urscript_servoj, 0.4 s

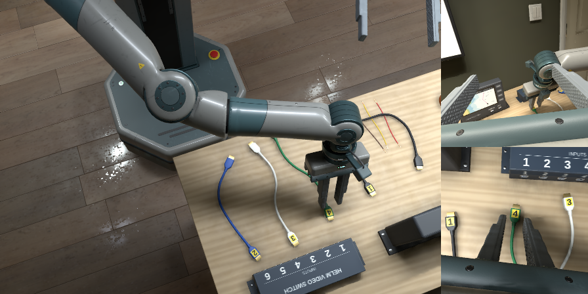R joints 70 -20 -80 49 -138 83 75, 707 228 48, 41 -4 -91, -10 -99 0, 30. L joints -21 44 45 142 -101 45 -7, 483 397 338, 91 -42 -7, -42 -91 1, 128. Torso joints 664. Camera 821 -101 1049, -31 12 -94, 34 94 1
servoj([1.2259, -0.3482, -1.4037, 0.8510, -2.4096, 1.4400, 1.3032]) # right
rq_move(196) # right
servoj([-0.3702, 0.7722, 0.7770, 2.4756, -1.7562, 0.7806, -0.1138]) # left
rq_move(0) # left
set_torso([0.664])

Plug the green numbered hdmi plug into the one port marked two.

servoj([1.2032, -0.3790, -1.4167, 0.7345, -2.4172, 1.3589, 1.2587]) # right
